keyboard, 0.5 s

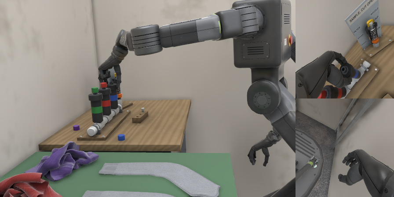R 533 703 1581, 0 100 0, -86 0 51, 40, tips 15 20 124, 21 74 126, 4 75 125, -12 75 122, -28 77 109. L -176 226 1442, 0 100 -1, 87 -1 -49, 46, tips 16 -15 124, 24 -77 125, 6 -77 125, -9 -40 59, -21 -39 54. Base. Camera 1180, -1 20 98, 100 6 0

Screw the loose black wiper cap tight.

L> w1 e33 x15 ring -1 -1 -1 little -1 -1 -3
